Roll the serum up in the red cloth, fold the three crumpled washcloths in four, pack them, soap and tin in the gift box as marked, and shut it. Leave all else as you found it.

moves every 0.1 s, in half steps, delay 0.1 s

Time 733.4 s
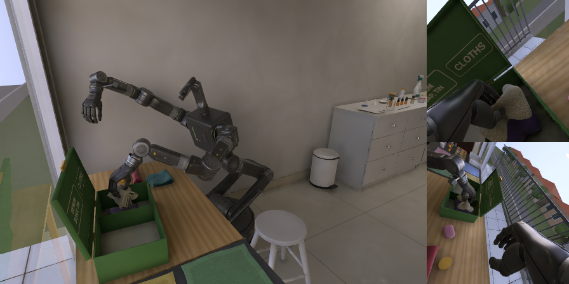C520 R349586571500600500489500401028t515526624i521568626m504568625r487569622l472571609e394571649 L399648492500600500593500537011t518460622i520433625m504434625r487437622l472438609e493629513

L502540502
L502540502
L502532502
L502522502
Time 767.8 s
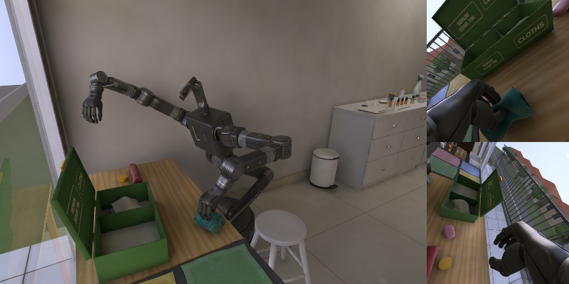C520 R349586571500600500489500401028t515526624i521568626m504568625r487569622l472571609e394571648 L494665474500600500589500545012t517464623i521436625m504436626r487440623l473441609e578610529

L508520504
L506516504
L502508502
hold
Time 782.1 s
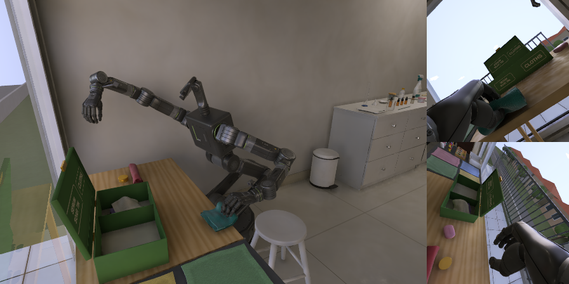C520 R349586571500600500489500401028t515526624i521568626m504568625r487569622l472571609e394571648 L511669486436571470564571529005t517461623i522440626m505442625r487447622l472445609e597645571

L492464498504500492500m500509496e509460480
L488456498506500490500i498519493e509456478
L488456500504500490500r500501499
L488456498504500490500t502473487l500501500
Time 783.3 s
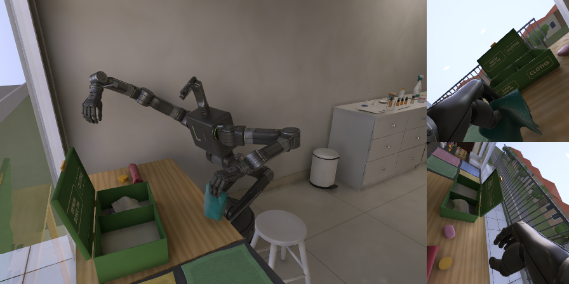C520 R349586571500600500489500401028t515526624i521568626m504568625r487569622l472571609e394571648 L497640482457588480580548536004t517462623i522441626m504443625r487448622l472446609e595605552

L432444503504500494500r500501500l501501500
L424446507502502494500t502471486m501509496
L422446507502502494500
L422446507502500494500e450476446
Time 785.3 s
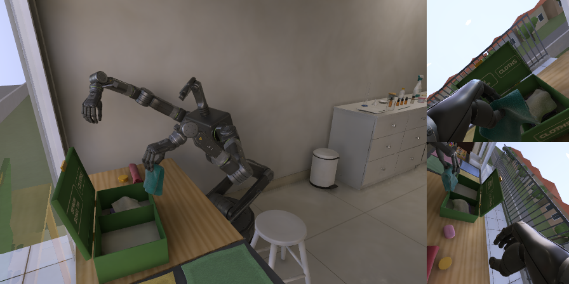C520 R349585571500600500489500401028t515526624i521568626m504568625r487569622l472571609e394571648 L430614488468594487587535535004t518462624i523442626m505444625r487449622l473447609e523631508

L430496513
L432504509500502500500
L438510504t501470486
L438512504498504500500
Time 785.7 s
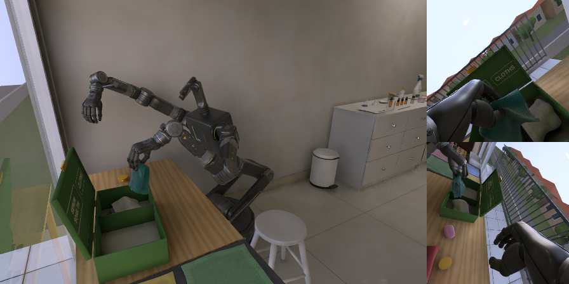C520 R349586571500600500489500401028t515526624i521568626m504568625r487569622l472571609e394571649 L416615490469594488588534534004t518462624i523442626m505444625r487449622l473447609e509631509

L438512506
L438510506500502502500i497519492r500501500
L438512506500502502500
L438512506
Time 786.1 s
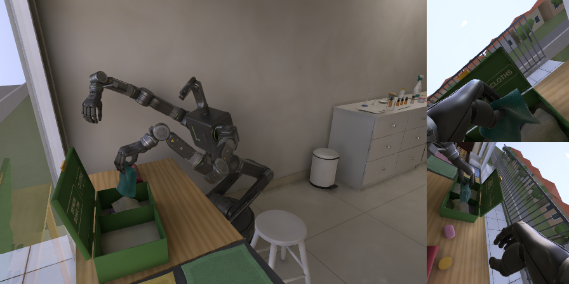C520 R349585571500600500489500401028t515526624i521568626m504568625r487569622l472571609e394570649 L402618490468594488588534532004t518462624i522442626m505444625r487450622l473447609e499631511

L454508506
L480500503
hold
L502496502
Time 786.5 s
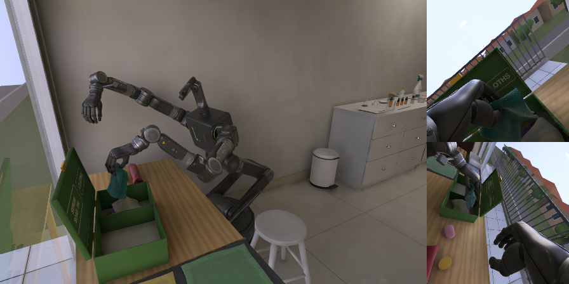C520 R349585571500600500489500401028t515526624i521568626m504568625r487569622l472571609e394570649 L396619491468594488588534532004t518462624i522442626m505444625r487450622l473447609e494630513

hold
hold
hold
hold
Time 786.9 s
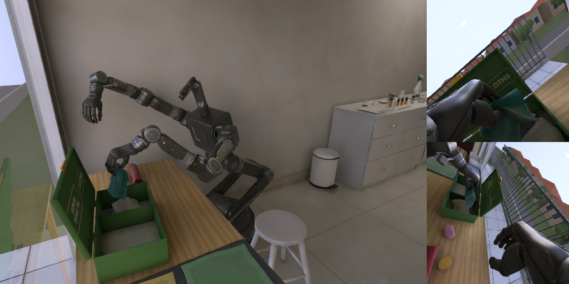C520 R349585571500600500489500401028t515526624i521568626m504568625r487569622l472571609e394570649 L396619491468594488588534532004t518462624i522442626m505444625r487450622l473447609e494630513

hold
hold
hold
hold
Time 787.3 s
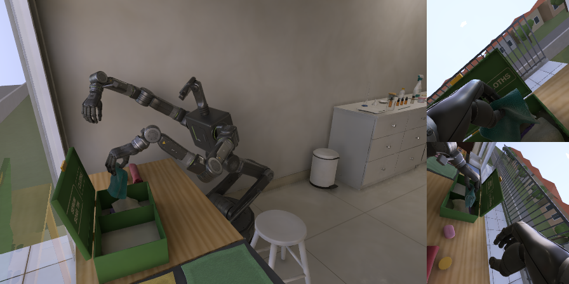C520 R349585571500600500489500401028t515526624i521568626m504568625r487569622l472571609e394570649 L396619491468594488588535532004t518462624i522442626m505444625r487450622l473447609e494630513

hold
hold
hold
hold
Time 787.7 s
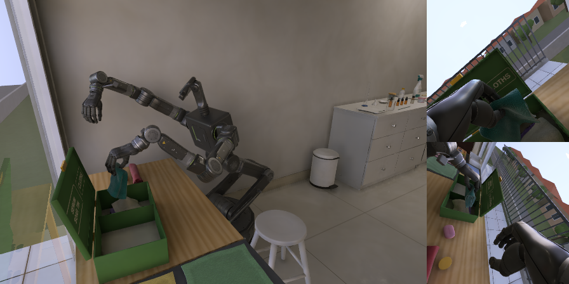C520 R349585571500600500489500401028t515526624i521568626m504568625r487569622l472571609e394570649 L396619491468594488588534532004t518462624i522442626m505444625r487450622l473447609e494630513

hold
hold
hold
hold
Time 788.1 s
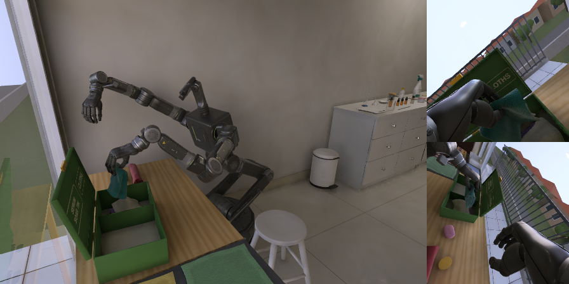C520 R349585571500600500489500401028t515526624i521568626m504568625r487569622l472571609e394570649 L396619491468594488588534532004t518462624i522442626m505444625r487450622l473447609e494630513

hold
hold
hold
hold
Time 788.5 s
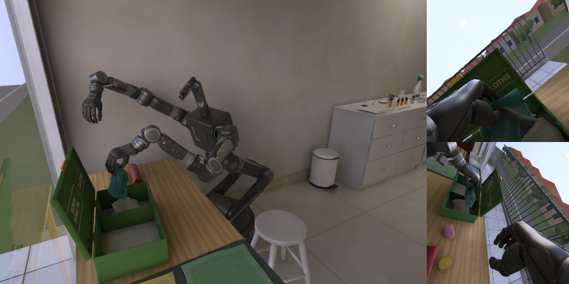C520 R349585571500600500489500401028t515526624i521568626m504568625r487569622l472571609e394570649 L396619491468594488588535532004t518462624i522442626m505444625r487450622l473447609e494630513

hold
hold
hold
hold
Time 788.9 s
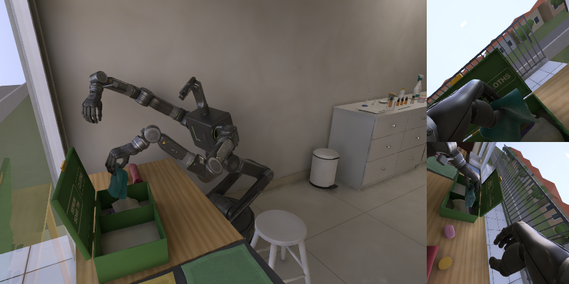C520 R349585571500600500489500401028t515526624i521568626m504568625r487569622l472571609e394570649 L396619491468594488588534532004t518462624i522442626m505444625r487450622l473447609e494630513

L490512498
L478526495
L474534491500498498500
L476532491
L484528495
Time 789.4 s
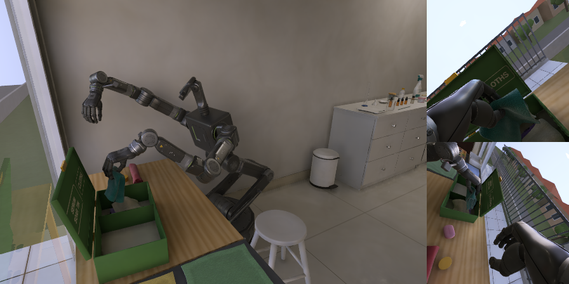C520 R349586571500600500489500401028t515526624i521568626m504568625r487569622l472571609e394571649 L392625489469594488588534533004t518462624i522442626m505444625r487450622l473447609e491633514

L492526498
L496526500
L498526502
L506522506
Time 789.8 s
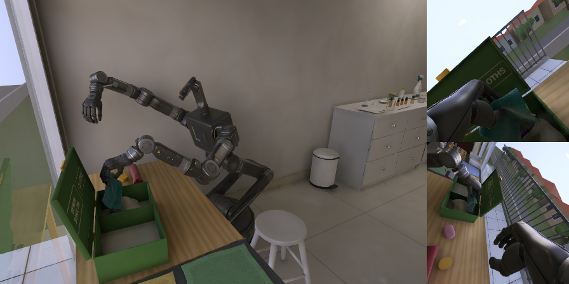C520 R349585571500600500489500401028t515526624i521568626m504568625r487569622l472571609e394570649 L389632488468594488588534533004t518462624i522442626m505444625r487450622l473447609e492636515

L518518507
L522514509
L522516511
L522514509
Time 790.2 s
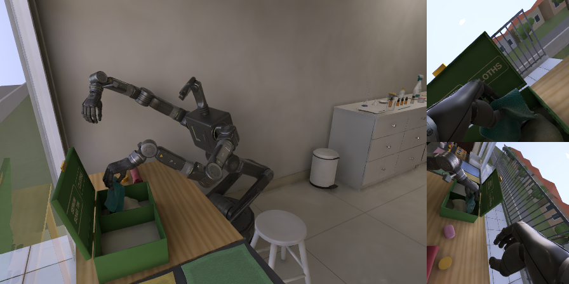C520 R349585571500600500489500401028t515526624i521568626m504568625r487569622l472571609e394570649 L393636489468594488588534533004t518462624i522442626m505444625r487450622l473447609e496640514

L520514509
L518514509
L518514509
L518514509
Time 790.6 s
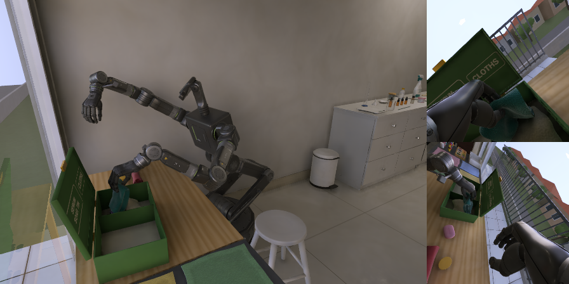C520 R349585571500600500489500401028t515526624i521568626m504568625r487569622l472571609e394570649 L397640491468594488588534533004t518462624i522442626m505444625r487450622l473447609e501643514

L520514509
L520516509500500502500
L518516509e526512497
L518518507500500502500
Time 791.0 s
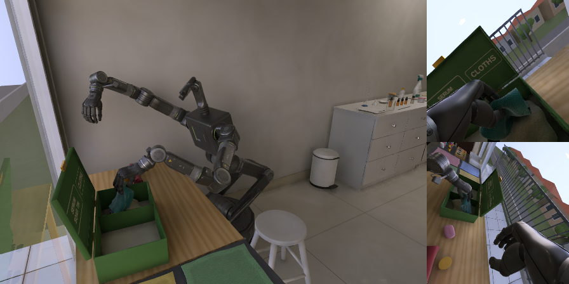C520 R349585571500600500489500401028t515526624i521568626m504568625r487569622l472571609e394571649 L401644492467594488588535533004t518462624i522442626m505444625r487450622l473447609e507646514

L518516509498500502500
L520516509498500502500
L518516509
L516514507500500502500
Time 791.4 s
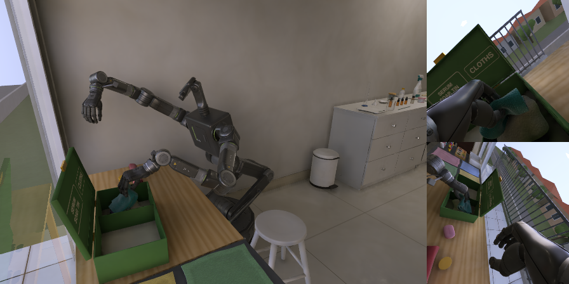C520 R349585571500600500489500401028t515526624i521568626m504568625r487569622l472571609e394571649 L405648494466593487587537533004t518462624i522442626m505444625r487450622l473447609e512648514

L514512507
L514510507
L514510507
L512510508
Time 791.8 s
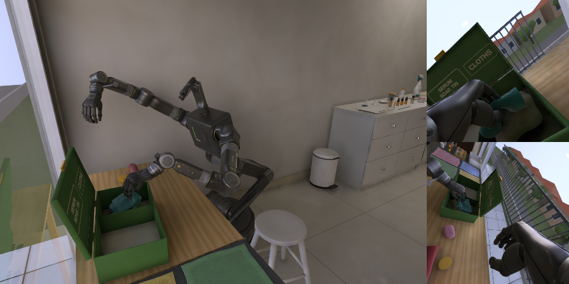C520 R349585571500600500489500401028t515526624i521568626m504568625r487569622l472571609e394571649 L408651495465593487587537533004t518462624i522442626m505444625r487450622l473447609e516650514

L512510508
L508506504
hold
L500498502
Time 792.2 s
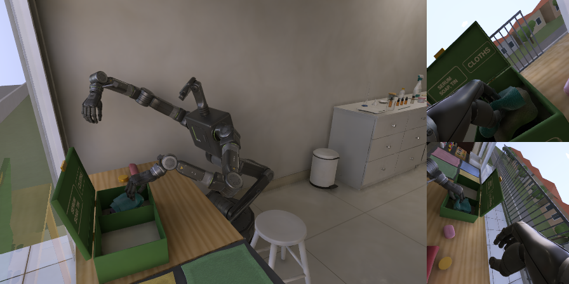C520 R349585571500600500489500401028t515526624i521568626m504568625r487569622l472571609e394571648 L409653496465593487587538533004t517462624i522442626m505444625r487450622l473447609e518651514

hold
hold
L502496502500500498500
Lt500477490i498514494m500506497r500498500l499498500
L500496502502500496500t499492497i499506497m500500499r500493500l500495500
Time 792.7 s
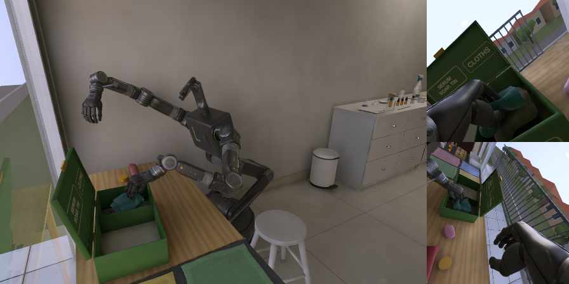C520 R349585571500600500489500401028t515526624i521568626m504568625r487569622l472571609e394571648 L409653496466593487587537533004t517462624i522442626m505444625r487449622l473447609e518651514

L500496502502500496500t498502500i499500499m499497500l500492500
L500494504500500496500t498507500i499497499m500494500r500490500l499491500
L500496504500500496500t497504500i499499499m500496500r500495500l500494500
L500496502502500496500t498507500i499495500m500493501r500492500l500493500
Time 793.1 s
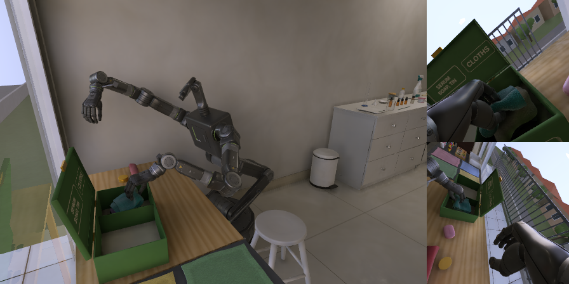C520 R349585571500600500489500401028t515526624i521568626m504568625r487569622l472571609e394571648 L409653496469594488588534533014t516468624i521439625m504439625r487440622l472438609e517650514

L500496502502500496500i500496500m500496501r500496500l501496500
L500496502502500496500t499508500i500492500m500495500r500494500l500494500
L502496502502500496500t500503500i500497500m500498500r500497500l500497500
Lt501504500i500496500m500495500r500494500l500494500
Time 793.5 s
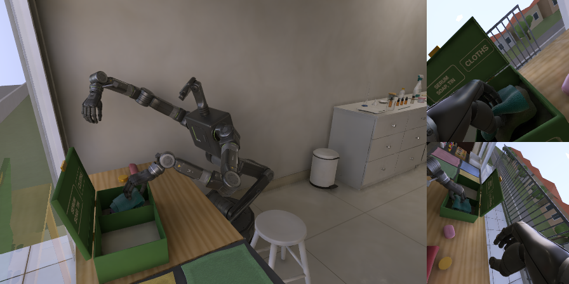C520 R349585571500600500489500401028t515526624i521568626m504568625r487569622l472571609e394571648 L410653496472595489589530534027t514475624i521432625m504434625r487434622l473432609e515649514

L500494504500500496500t501501500m500497500r500496500l500496500
L500496504502500496500t501504500i500496500m500495500r500494500l500494500
L500494502502500496500t500503500
L504494502502500494500
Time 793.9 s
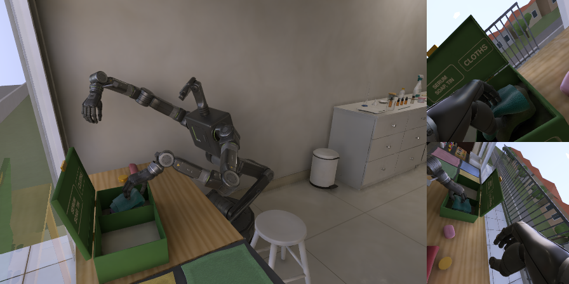C520 R349586571500600500489500401028t515526624i521568626m504568625r487569622l472571609e394571649 L410652496474596490590528534034t515478624i521429625m504429625r487428622l472426609e514648513

L508492506502500492500
L510492508504500492500
L510490508504500492500
L508490506502500492500
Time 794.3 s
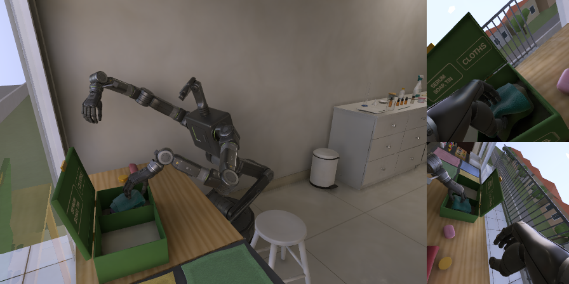C520 R349585571500600500489500401028t515526624i521568626m504568625r487569622l472571609e394571649 L412651497480598493591522534036t515479624i521428625m504428625r487427622l472425609e513646513

L508490506502500490500
L506484506504498490500
L506478506504498492500
L504476506504498492500
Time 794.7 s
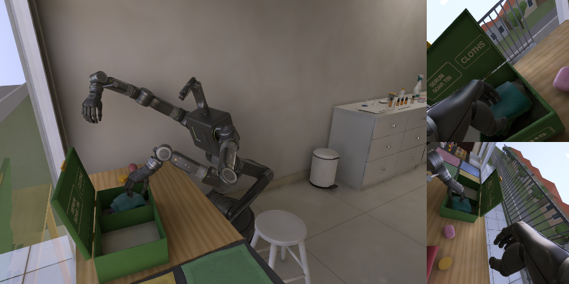C520 R349586571500600500489500401028t515526624i521568626m504568625r487569622l472571609e394571649 L413649498486599495592515536036t515479624i521428625m504428625r487427622l472425609e510643512

L502474506504498492500
L494454506504498492500
L486436505502500492500
L484426503502500494500
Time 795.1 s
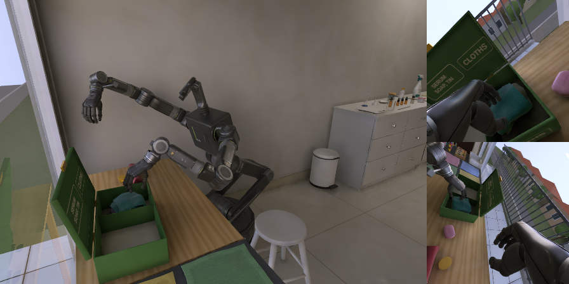C520 R349585571500600500489500401028t515526624i521568626m504568625r487569622l472571609e394571649 L412640499493600497593508537036t515479624i521428625m504428625r487427622l472425609e503637511

L484430503502500494500
L490454502
L498482504
L502496502
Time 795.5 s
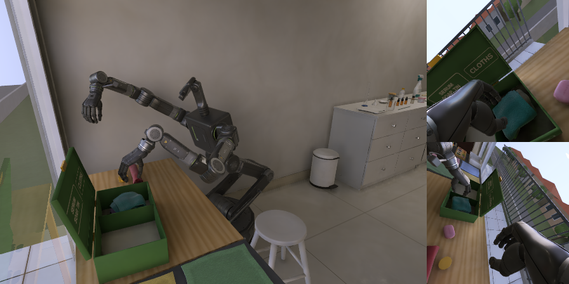C520 R349586571500600500489500401028t515526624i521568626m504568625r487569622l472571609e394571649 L410630499495600498593505537036t515479624i521428625m504428625r487427622l472425609e497630512

hold
L498498508500502500500t500502500i500497500m500497500r500498500l500498500
L480498541502512494500t500508500i500492500m500492500r500492500l500492500
L459500576504524490500t500513500i500487500m500487500r500488500l500487500
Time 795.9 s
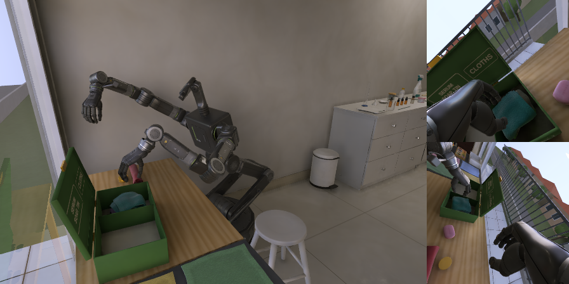C520 R349585571500600500489500401028t515526624i521568626m504568625r487569622l472571609e394571649 L409631502497600499594503534041t515481624i521425625m504425625r487424622l472423610e495630512

L448500598502530492500t500516500i500485500m500485500r500486500l500486499
L450502600500530498500r500489500e449496522
L450504600500530500500l500496499
L452506600500530500500
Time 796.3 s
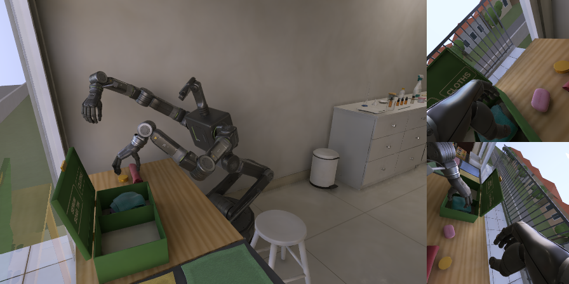C520 R349586571500600500489500401028t515526624i521568626m504568625r487569622l472571609e394571649 L397632522500600500599500512070t515496624i521411625m504411625r487410622l472409608e484629517

L450510600500530500500m500499500
L450512598500530502500
L452516596500530502500
L454520594500532500500
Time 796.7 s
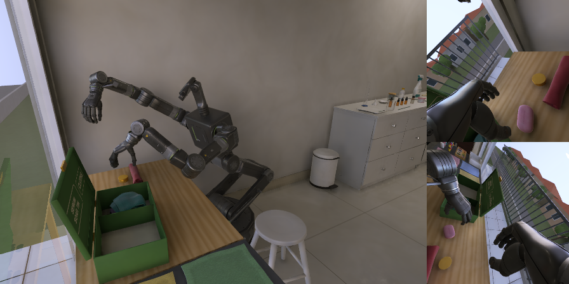C520 R349585571500600500489500401028t515526624i521568626m504568625r487569622l472571609e394571649 L386635543500600499599500490072t515497624i521410625m504410625r487409622l472408608e472630525

L457522588502530500500
L459526582502530500500
L461530576500530502500
L465534569500530502500
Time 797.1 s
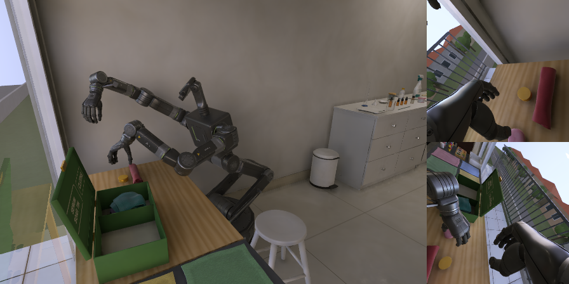C520 R349586571500600500489500401028t515526624i521568626m504568625r487569622l472571609e394571649 L377641561500600500594499467072t515497624i521410625m504410625r487409622l472408608e463632534

L470538563500530502500
L474544555500528500500
L478548547500524500500
L483552537500518502500
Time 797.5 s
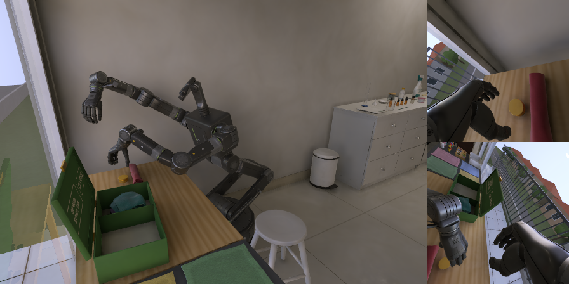C520 R349586571500600500489500401028t515526624i521568626m504568625r487569622l472571609e394571649 L370650573501600500586499448072t515497624i521410625m504410625r487409622l472408608e457635542

L489558524
L495560514
L498538506500500500500
L502510502
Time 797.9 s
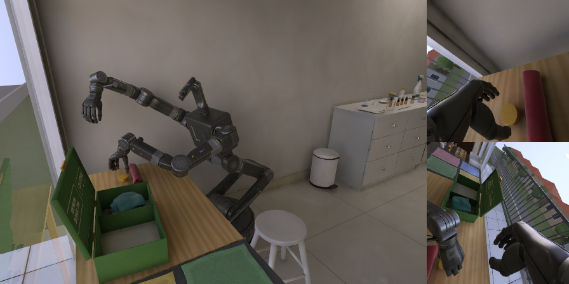C520 R349586571500600500489500401028t515526624i521568626m504568625r487569622l472571609e394571649 L368662577500600500584499445072t515497624i521410625m504410625r487409622l472408608e457641545

Le500494498
hold
hold
hold
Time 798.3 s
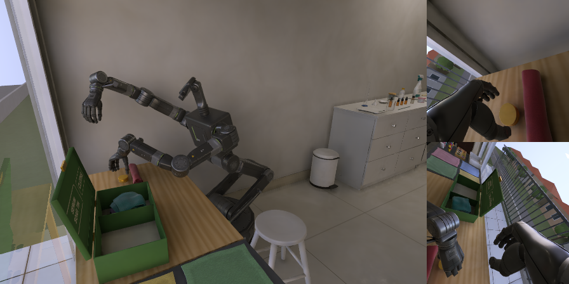C520 R349586571500600500489500401028t515526624i521568626m504568625r487569622l472571609e394571649 L368662577500600499584500445072t515497624i521410625m504410625r487409622l472408608e457640544

hold
L504498498
hold
L504498498
hold
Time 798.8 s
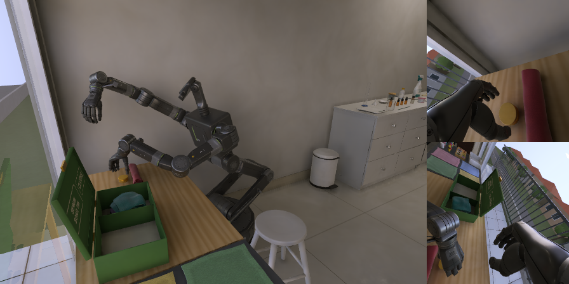C520 R349586571500600500489500401028t515526624i521568626m504568625r487569622l472571609e394571649 L369662577500600499584500445072t515497624i521410625m504410625r487409622l472408608e458641544

hold
hold
L504512500500508500500
L504528500500516500500
L502536500500518500500
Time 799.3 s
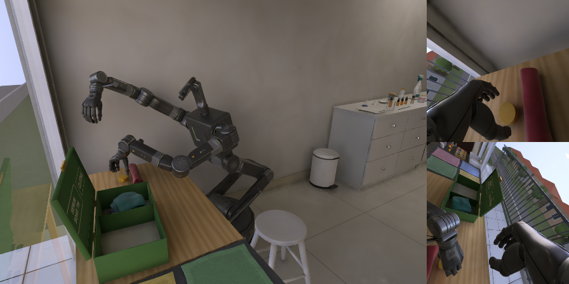C520 R349585571500600500489500401028t515526624i521568626m504568625r487569622l472571609e394571649 L369664576500600499581499442072t515497624i521410625m504410625r487409622l472408608e458641544

L502532500500518500500
L502528500
L502522502
L502518502
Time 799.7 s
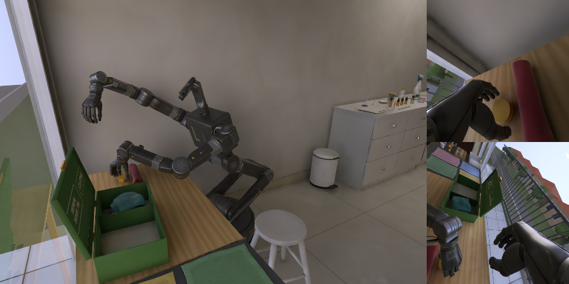C520 R349586571500600500489500401028t515526624i521568626m504568625r487569622l472571609e394571649 L369672576501600499575499434072t515497624i521410625m504410625r487409622l472408608e458644546

L504516500
L504510500
hold
hold
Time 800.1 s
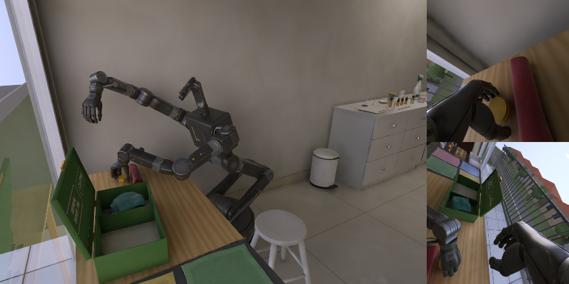C520 R349585571500600500489500401028t515526624i521568626m504568625r487569622l472571609e394571649 L369674577501600499575499434072t515497624i521410625m504410625r487409622l472408608e459646546

Lt500494500i500505500m500505500r500504500l500505501
hold
Lm500505500r500504500
Lt500496500i500502500m500501500r500503500
Lt500492500i500504500m500502500
